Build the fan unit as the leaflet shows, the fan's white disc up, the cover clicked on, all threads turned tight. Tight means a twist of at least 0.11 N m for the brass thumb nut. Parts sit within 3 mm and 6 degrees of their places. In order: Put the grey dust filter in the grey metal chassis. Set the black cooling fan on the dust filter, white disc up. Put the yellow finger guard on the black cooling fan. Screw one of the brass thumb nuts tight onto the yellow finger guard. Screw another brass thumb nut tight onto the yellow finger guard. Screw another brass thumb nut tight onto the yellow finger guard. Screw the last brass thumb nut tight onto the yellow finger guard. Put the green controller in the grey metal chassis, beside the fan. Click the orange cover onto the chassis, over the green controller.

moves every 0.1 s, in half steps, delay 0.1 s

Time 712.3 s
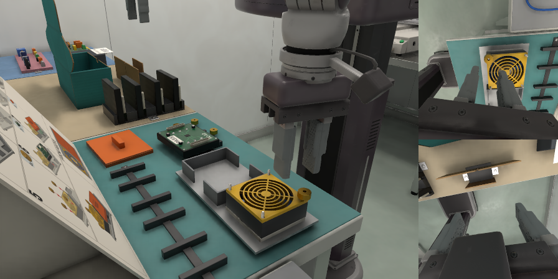C526 R445531523501600500448500586094e488421514 L525559350499600499407499463034e542438375

L458506599503438499500
L458508599502438501500
L458508599502438501500
L458508599502438501500
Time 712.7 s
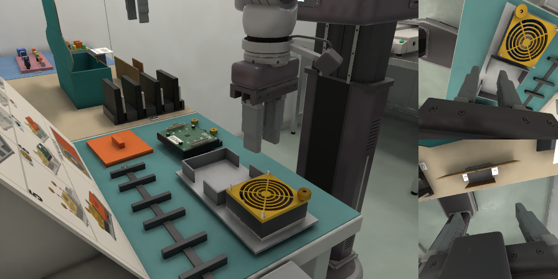C526 R445531523501600500448500586094e488421514 L516560370499600499432499427034e533437386

L458508599502438501500
L458508599502438501500
L457508601502436501500
L458508599502436501500
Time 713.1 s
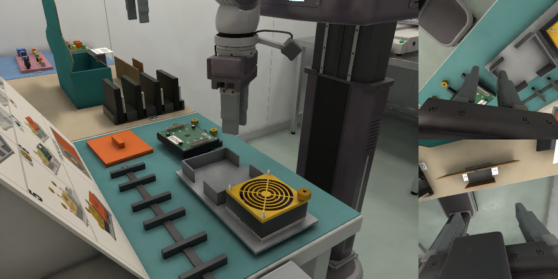C526 R445531523501600500448500586094e488421514 L507562390500600499470499405034e524438400

L456506599502438501500
L456506599502438501500
L458508599502438501500
L458508599502438501500
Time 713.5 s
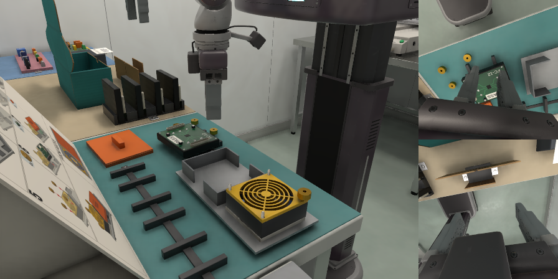C526 R445531523501600500448500586094e488421514 L498564411500600499515499401034e518440416

L459508596502440501500
L462510586504444502500
L473518560504462502500
L488526532502480501500
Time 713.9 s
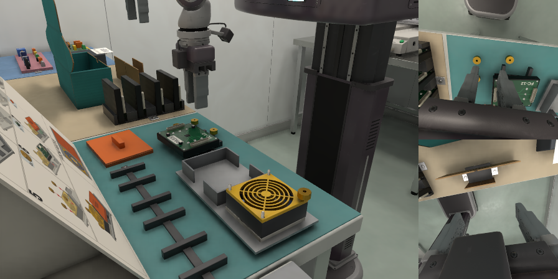C526 R445531523501600500448500586094e488421514 L489566429500600500553500415034e515444428

L497520512502492501500
L501508503
hold
hold
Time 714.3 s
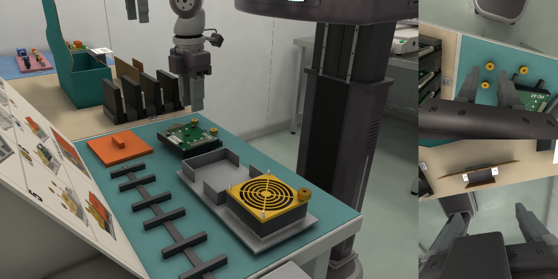C526 R445531523501600500448500586094e488421514 L488569432500600500557500418034e513447429

Re504506500 L504518500
L507538499
L507546499
L505538498
